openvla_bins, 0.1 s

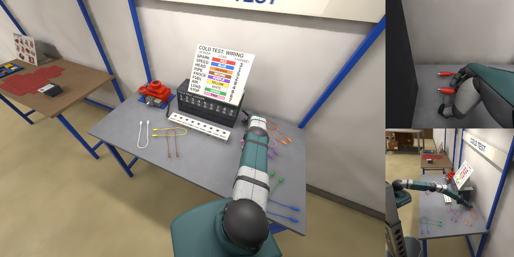R 416 -70 1200, -29 26 92, 84 -39 37, 17, tips 17 25 106, 17 69 108, 6 43 74. Base. Head -15 49. Camera 856, 0 -66 -75

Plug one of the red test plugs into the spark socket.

128 129 129 128 128 128 45 128 128 128 128 128 128 128 128 128 128 128 128 128 128
